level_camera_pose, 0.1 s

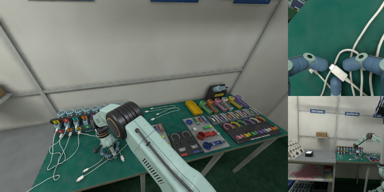R -190 724 346, 31 87 -39, -53 50 69, 27, tips 0 -22 132, 19 9 131, -19 11 132. Base. Camera 731, 0 59 81, 100 0 0
R453681337531587461447550569027t500500500i500500500m500500500 B500500500

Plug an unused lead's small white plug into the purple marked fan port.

R453681337532587461447550568024t500505500i497502502m504498500
